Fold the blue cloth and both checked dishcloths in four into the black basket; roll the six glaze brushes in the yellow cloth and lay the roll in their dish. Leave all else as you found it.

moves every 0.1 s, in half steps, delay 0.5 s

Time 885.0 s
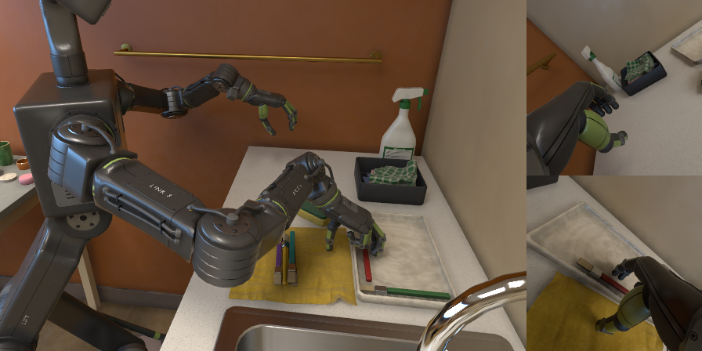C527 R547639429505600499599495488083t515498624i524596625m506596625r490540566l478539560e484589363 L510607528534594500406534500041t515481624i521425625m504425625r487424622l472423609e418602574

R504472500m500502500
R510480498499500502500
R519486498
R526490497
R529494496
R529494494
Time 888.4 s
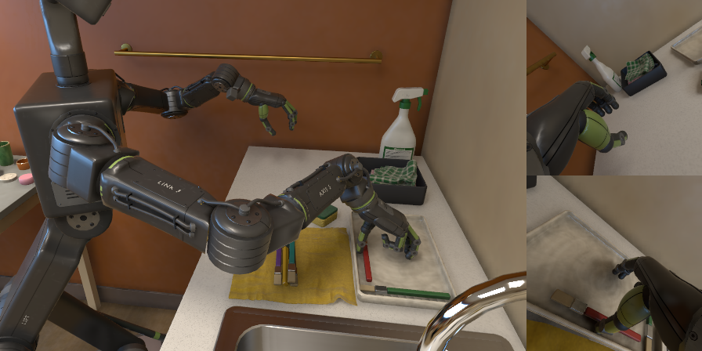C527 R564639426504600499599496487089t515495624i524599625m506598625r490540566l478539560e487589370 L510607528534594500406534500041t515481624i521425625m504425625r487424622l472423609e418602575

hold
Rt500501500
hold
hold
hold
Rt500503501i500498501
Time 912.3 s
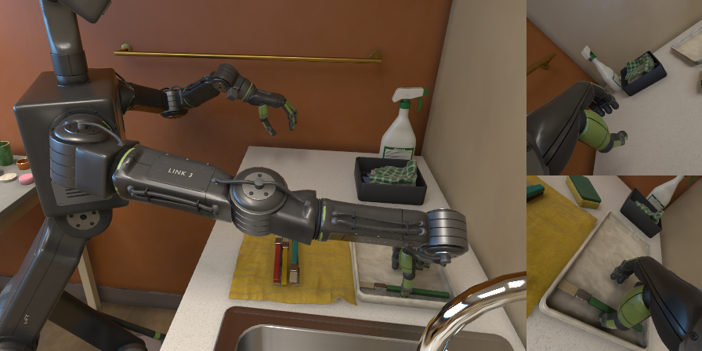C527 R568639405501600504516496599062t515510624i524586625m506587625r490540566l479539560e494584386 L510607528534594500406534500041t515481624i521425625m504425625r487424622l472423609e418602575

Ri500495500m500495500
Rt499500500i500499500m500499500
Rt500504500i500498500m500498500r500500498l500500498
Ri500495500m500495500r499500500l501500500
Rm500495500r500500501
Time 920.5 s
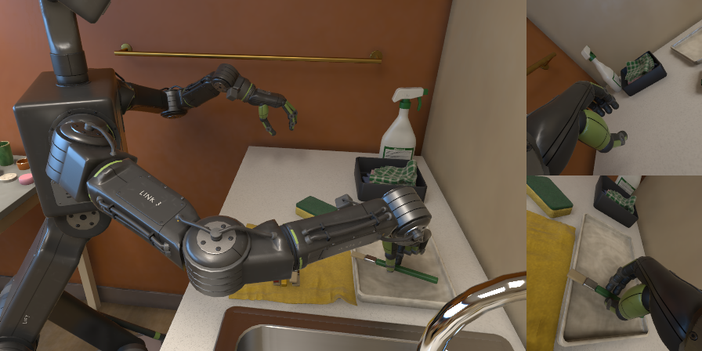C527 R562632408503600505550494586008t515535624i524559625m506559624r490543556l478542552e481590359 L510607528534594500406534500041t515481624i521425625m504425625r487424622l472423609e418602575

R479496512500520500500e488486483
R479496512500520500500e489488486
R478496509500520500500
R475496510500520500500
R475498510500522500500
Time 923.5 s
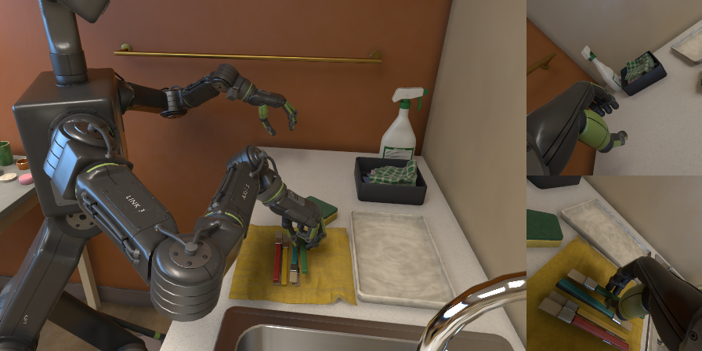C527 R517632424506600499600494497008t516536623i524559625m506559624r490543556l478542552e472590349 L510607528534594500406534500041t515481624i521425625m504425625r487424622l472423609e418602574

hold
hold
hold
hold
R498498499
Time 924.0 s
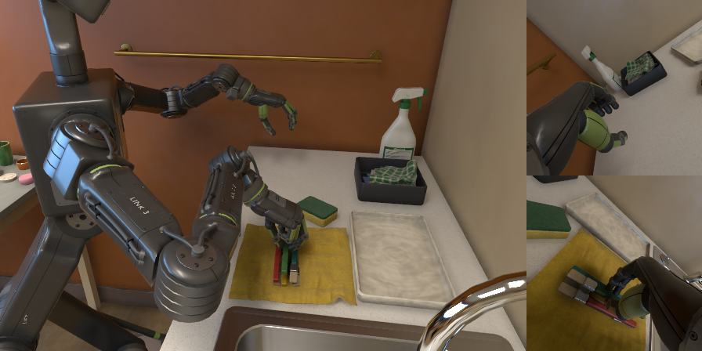C527 R509634425506600499599494491008t516536623i524559625m506559624r490543556l478542552e473593351 L510607528534594500406534500041t515481624i521425625m504425625r487424622l472423609e418602574

hold
hold
R500498500
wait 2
R498500499500502500500
R498502499
R498502499
R497502501
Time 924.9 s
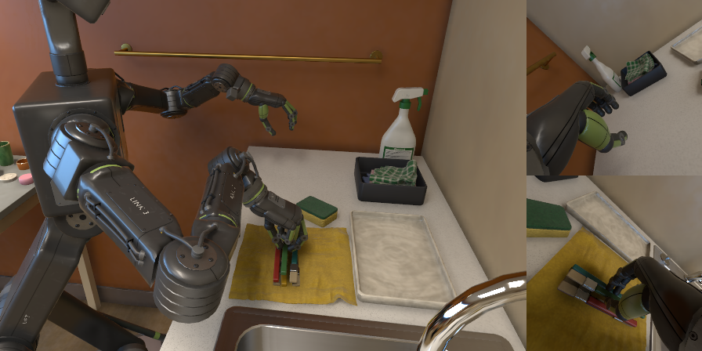C527 R509634425506600499599494491008t516536623i524559625m506559624r490543556l478542552e473593351 L510607528534594500406534500041t515481624i521425625m504425625r487424622l472423609e418602574

R497504501
R498504499
R498502499
hold
hold
hold
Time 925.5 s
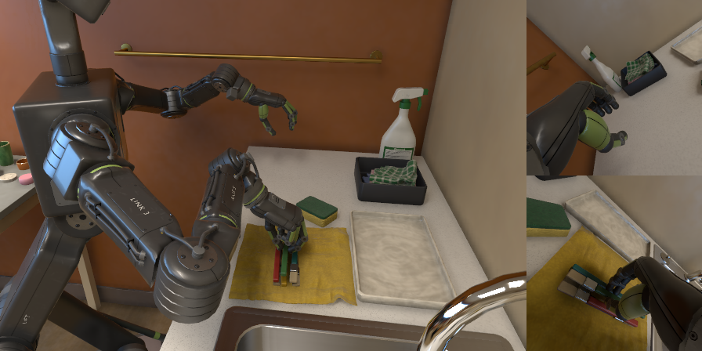C527 R509635425506600499599494490008t516536623i524559625m506559624r490543556l478542552e473593351 L510607528534594500406534500041t515481624i521425625m504425625r487424622l472423609e418602574

Rt500503499i500498499m500499499
R498498499503500499500t500501500i500499500m500499500
Rt500498500i500502500m500502500
R497498501500500500500t500497500i500503500m500503500
hold
Ri500503500r500499501l500499501
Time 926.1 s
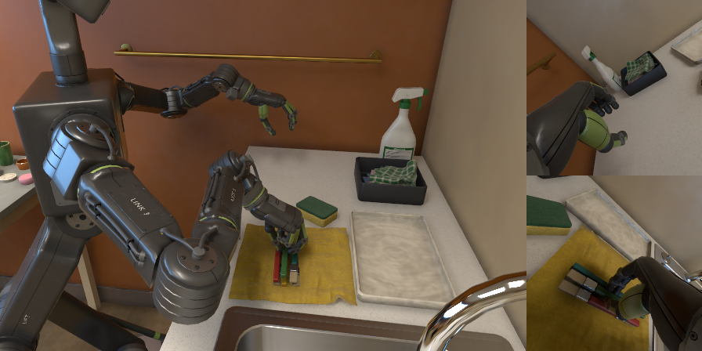C527 R509636425506600499599494490008t516536623i524559625m506559624r490543556l478542552e473593351 L510607528534594500406534500041t515481624i521425625m504425625r487424622l472423609e418602574

R498492499
R498488499
R498482499r500500502l500500502
R498478499t500499501r500499504l501498503
R498474499t500498501m500501501l501498503
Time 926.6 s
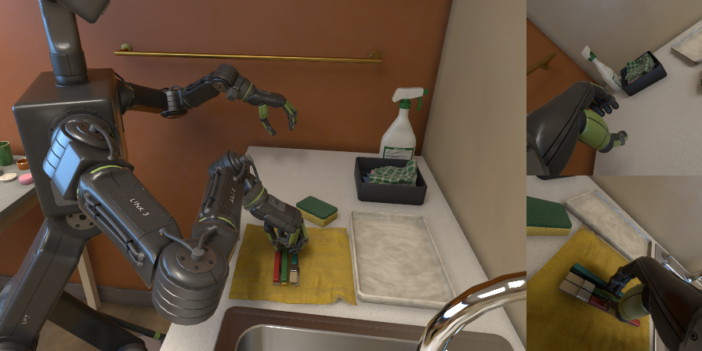C527 R509636425506600500599494490014t515533624i524562625m507562624r490543556l478542552e472593351 L510607528534594500406534500041t515481624i521425625m504425625r487424622l472423609e418602574

R497474501r500500504l501499503
R497484501r500501503
Rr500500502l500500502
Rr500500502l500500502
hold
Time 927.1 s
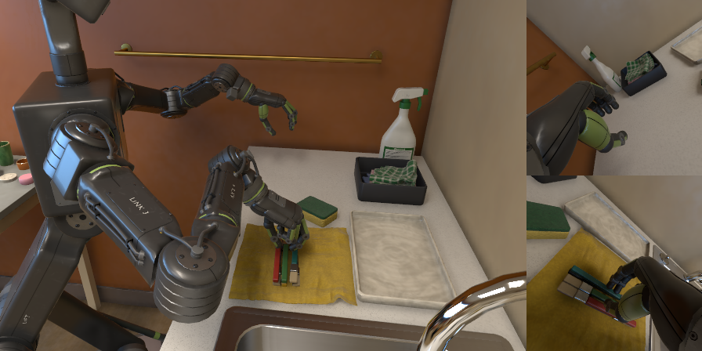C527 R509633425506600500599494490016t515532624i524563625m507563624r490542559l478540554e473592351 L510607528534594500406534500041t515481624i521425625m504425625r487424622l472423609e418602574

Rr500499502l500500501
Rt500495501i500506502m500503501r500499502
Rt499482502i500520503m500513502r500497513l501498505
Rt500468501i498531501m499528502r498507538l501500526
Rt500465497i497531497m498532500r495544553l497524546
Rt501475496i497522496m498523499r495567539l492559538
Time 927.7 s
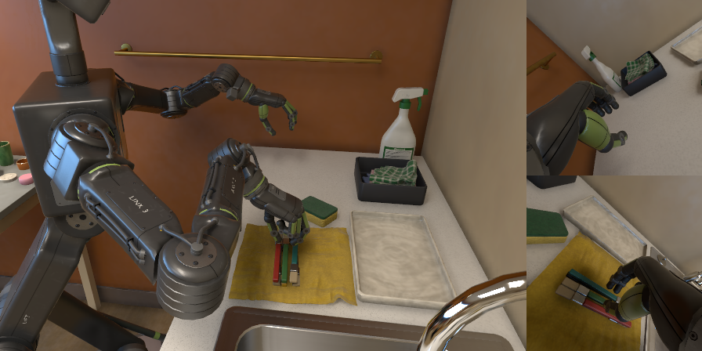C527 R509630425506600500599494490018t515530625i524563625m507564625r490541565l479539559e473591351 L510607528534594500406534500041t515481624i521425625m504425625r487424622l472423609e418602574

Rt500487497m498516497l492562515
Rm499509498r502524500
Rr502508499l500515494
hold
B500499495
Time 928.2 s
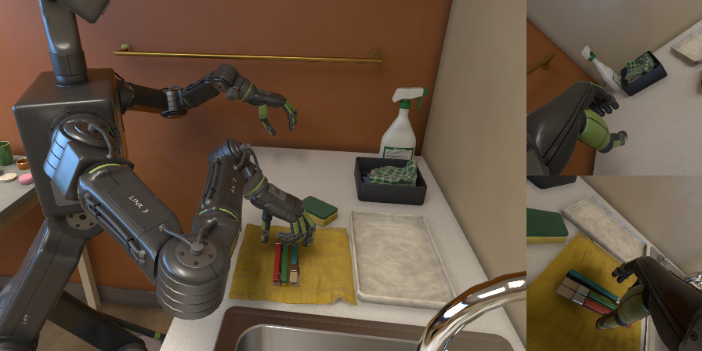C527 R509630425506600500599494490085t515496625i522598626m505595627r486564617l478549599e473591351 L510607528534594500406534500041t515481624i521425625m504425625r487424622l472423609e418602574

B499497484
B497494468
B495491454
B494489442
B494488435
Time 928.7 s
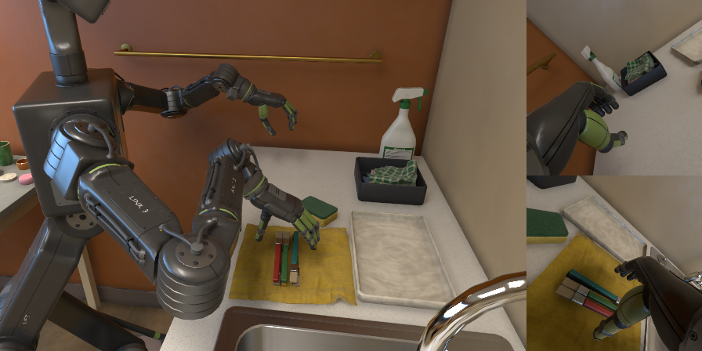C527 R509630425506600500599494490096t515488623i521605624m504606625r487606622l472603603e473591351 L510607528534594500406534500041t515481624i521425625m504425625r487424622l472423609e418602574

B494487432
B494487433
B494488436
B495490444
B496492456
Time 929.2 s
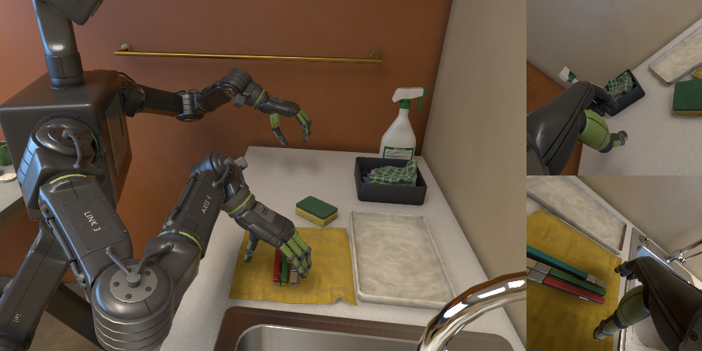C527 R502630402506600499596494474096t515488623i521605624m504606625r487606622l472604602e458591337 L519607503534594495407534516041t515481624i521425625m504425625r487424622l472423609e433602566

R498496504 B497494470
B498497485
hold
hold
hold
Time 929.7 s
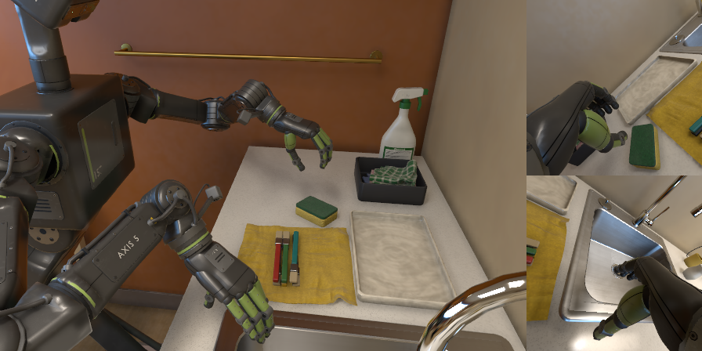C527 R485630369506600498588494452096t515488623i521605624m504606625r487606622l472604602e425591317 L526607464531594487414534537041t515481624i521425625m504425625r487424622l472423609e458602544

hold
hold
R500496514500494500500t500508501i500488501m500491500r500492500l500495503 L486506498502496502500
R504494530500490500500t500512501i500485501m500488500r500488500l500492505 L474514498502492506500
R506494536500488502500t500515501i500487500m500488500r500490499 L470518496502492508500
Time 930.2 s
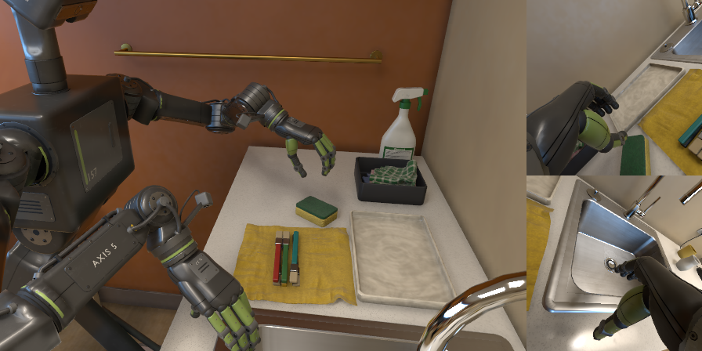C527 R481630365505600497586494449096t515488623i521605624m504606625r487606622l472604602e417591313 L526607458531594486415534540041t515481624i521425625m504425625r487424622l472423609e463602539

R504494534500486502500t500513500i500489500m500488500r500490499l500491504 L470518496502492508500
R504496534500486500500t500513500i500488500m500488500r500489500l500488503 L470516496502492508500
R504496532502488500500t500513500i500488500m500488500r500487500l500488502 L470516496504492508500
R504496532502488500500t500511500i500495500m500488500r500488500l500488500 L472518496504492508500
R504496532500488500500t500503500i500496500m500495500r500495500l500497499 L472520496502492508500
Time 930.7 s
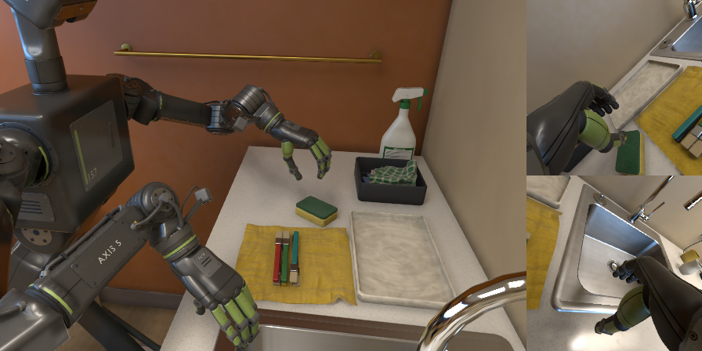C527 R482629369505600498588494453081t515497624i521592625m504596625r487597622l472598606e420592314 L523610457529595488413531538041t515481624i521425625m504425625r487424622l472423609e463603538

R506498532500488502500t500502500m500495500r500495500l500497500 L472520496502492508500
R506498532500488502500t500499500m500499500 L472518496504492508500
R504498532500488500500t500505500i500497500m500498500l500498500 L474518496504492508500
R504498532502488500500t500501500i500498500 L472520496502492508500
R504500532502488502500t500506499i500497499m500498499 L472520496502492510500
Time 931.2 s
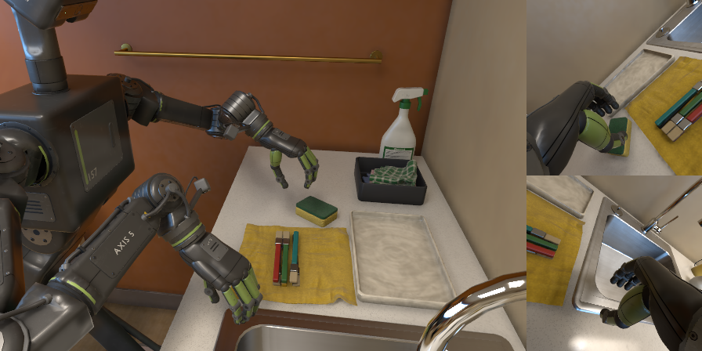C527 R484628378504600499593495465046t515516624i520578625m504578625r487579621l472579609e425594318 L515615456522597492408523531041t515481624i521425625m504425625r487424622l472423609e464605536

R504500534500490502500t500499500i501501500m500499500 L472520496502492510500
R506502532500490502500t500499500m500500501e524500518 L470520496502492510500
R506504532500490502500m500501500e522500516 L472520496502492508500
R504506532500490502500i500501500 L474520494502494508500
R504508530500490502500 L474522496502494510500
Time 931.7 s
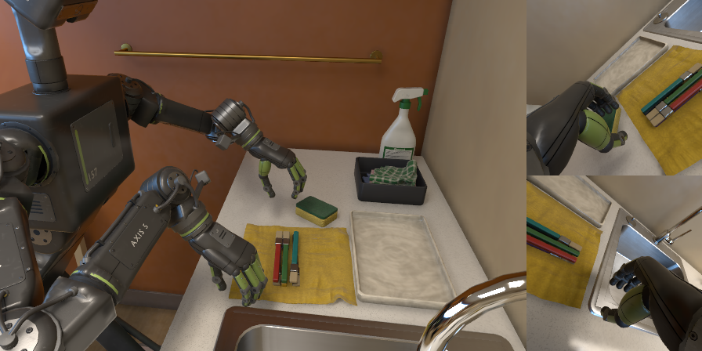C527 R486629386503600500597497476041t515519624i520574625m504575625r487576621l472578609e431596322 L507621455515599496404515525041t515481624i521425625m504425625r487424622l472423609e464608532

R504508526502488500500 L476524498502492510500
R502508524502490500500 L478524498502492508500
R500512518500494502500 L482524498500496506500
R500516514500496500500 L486528500500498504500
R500522512 L488530502
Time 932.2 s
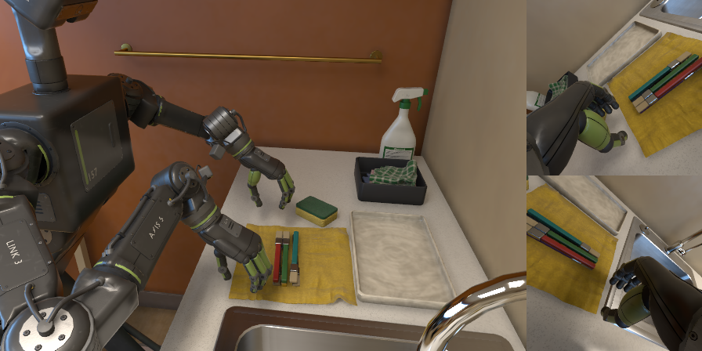C527 R487630395501600499599499485041t515519624i521575625m504575625r487576621l472578609e438597327 L500627454506600499402506518041t515481624i521425625m504425625r487424622l472423609e465611529

R500524510 L490530500e490506508
R498516504 L492518500
R498504500500500500500
hold
hold
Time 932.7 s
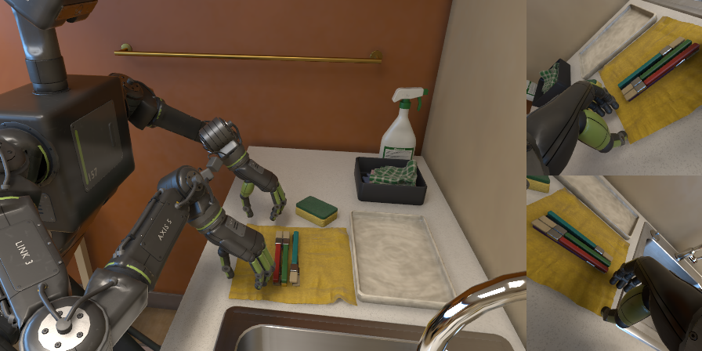C527 R488634401500600500600500492041t515519624i521575625m504575625r487576621l472578609e440599330 L495635453500600500401500513041t515481624i521425625m504425625r487424622l472423609e463615527

R500500500 L500502500
R500506500 L500508498
R502508500 L500512496
R502506500 L500512496
R502506500 L498514496
R502506500500500502500 L498514496
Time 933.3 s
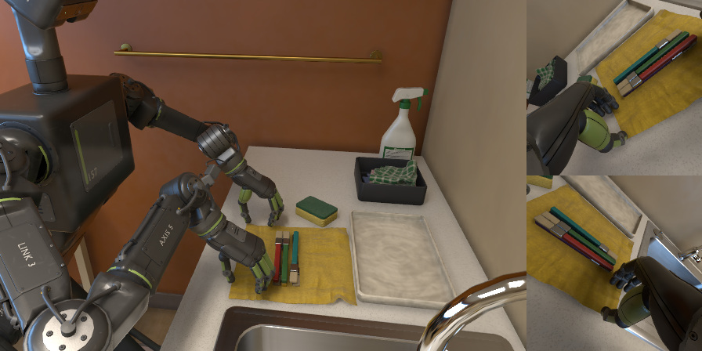C527 R488637401500600500600500492041t515519624i521575625m504575625r487576621l472578609e440601330 L494639453500600500401500513041t515481624i521425625m504425625r487424622l472423609e461616528

R500506500 L498512496
R500506500 L498514498
R500508500 L498512500t502500501
Lt503500501
R500502500 L498508502t504500501m501499500
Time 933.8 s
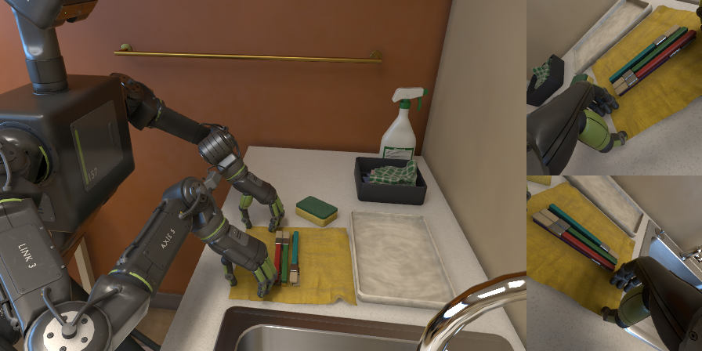C527 R489640401500600500600500492041t515519624i521575625m504575625r487576621l472578609e439602331 L494643452500600500401500513041t514481624i521425625m504425625r487424622l472423609e460618528

R500502500 L498508502
L498506500t504500501m500499501
R498504500 L498504500t504500501
Rm500500501 Lt505500500
hold
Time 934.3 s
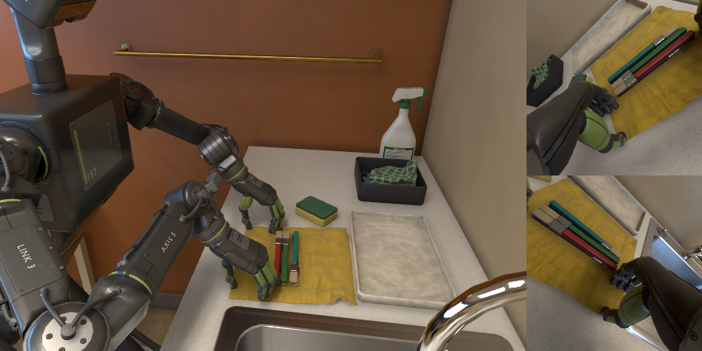C527 R490641401500600500600501492041t515518624i521575625m504575625r487576621l472578609e439603331 L494643452500600500401500513041t513482624i521425625m504425625r487424622l472423609e460618528

hold
Rt500501501i500502501 Lm500499500
hold
Rt501502500 Lt501500501
R498504500
hold
Lt500501500
Ri500502500
Rm500501501 Lm500501500
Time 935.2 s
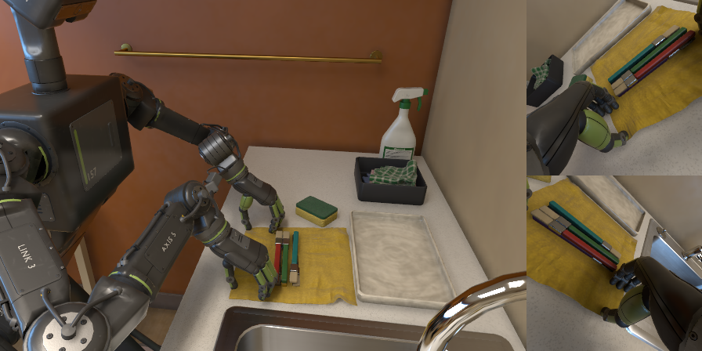C527 R490641401500600500600500492041t515518625i521575626m504575625r487576621l472578609e439603331 L495642452500600500401500513041t516481624i521425625m504425625r487424622l472423609e460618528

R496504500500500500500 L498506502502500500500
R496504500498500498500t500499500 L498506502502500502500
Ri500501499m500502500 Lt499501500
R498504500500500500500i500499500 L498506502500500502500
Ri500499500 Lt499500500
Lm500499500
Lt499500500
hold
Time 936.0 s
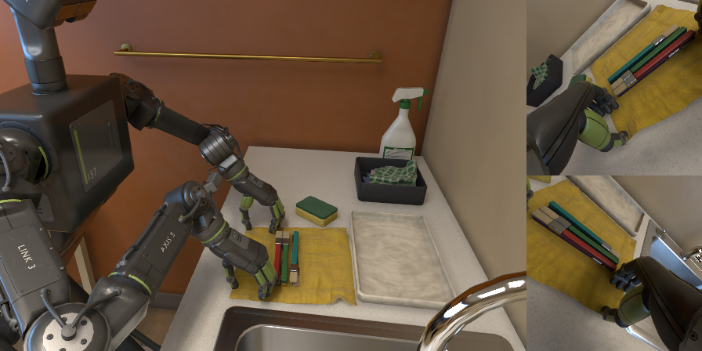C527 R490641401501600500600499492041t515519624i521576626m504575626r487576621l472578609e439603331 L495643452499600500401499513042t516482625i521425625m504425625r487424622l472423609e461618527

Rt499499500
R496506500t500504500i500497500m500499500r500494500l500494500 Lt499495499i500502500m500501500r500506500l500505500
Rt501513498i500493499m500496499 L496506502t500487498i500506500m500503500
Rt501521496i500489498m500494499 Lt501479495i500510498m500505499
R498504500i500490498m500494499r500497500l500497500 Li500510498m500505499r500503500l500503500
Rm500495500r500496500l500496500 L496506502t501491498m500505500r500504500l500504500
R496504500t500500501i500497500r500495500l500495500 Lt500501501i500502500r500504500l500505500
R494504500t500495502i500500501m500498501r500495500l500495500 L494506502t499505503i500500501r500504500l500504500
